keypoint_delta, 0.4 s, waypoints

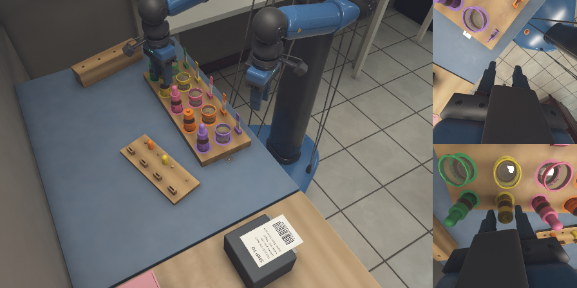R -163 699 839, 0 100 0, 68 0 -73, 39. L 114 648 681, 0 100 0, 53 0 85, 35. Base. Camera 792, 0 77 63, 100 0 0

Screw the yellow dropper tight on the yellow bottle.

R500500500518501481484501518 L500500500 B500500500
